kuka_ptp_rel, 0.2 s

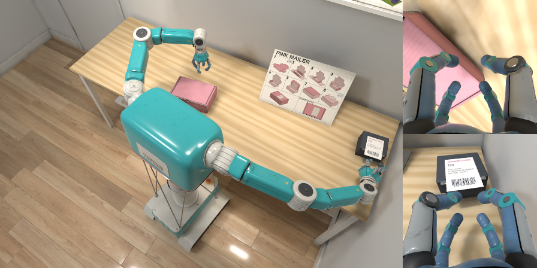R joints 22 83 -31 43 -11 41 -131, 517 -769 106, 92 6 -38, -22 -72 -65, 34, tips 0 -23 123, 23 0 123, 0 24 123, -23 0 123. L joints 93 60 -76 97 -80 89 76, 493 230 150, 0 1 -100, 94 34 0, 44, tips 0 29 123, 28 0 123, 0 -29 123, -28 0 123. Torso joints 325. Base. Camera -384 -575 1322, 38 37 -84, 64 -77 -5

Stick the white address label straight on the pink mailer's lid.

R: PTP_REL {A1 5.99, A2 -3.64, A3 -2.95, A4 -4.63, A5 -3.43, A6 0.11, A7 0.74}
R: GRIP(33.8)
L: PTP_REL {A1 -0.03, A2 -0.16, A3 -0.04, A4 -0.30, A5 -0.01, A6 0.02, A7 -0.16}
